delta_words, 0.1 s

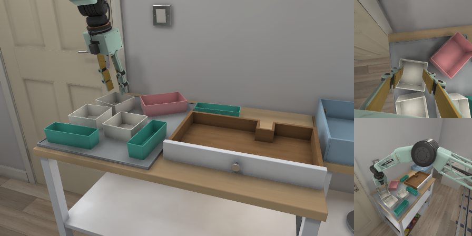R -261 384 1130, 11 98 17, 82 0 -57, 71. Base. Camera 493, 0 43 90, 100 1 0

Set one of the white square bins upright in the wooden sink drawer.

R down 4
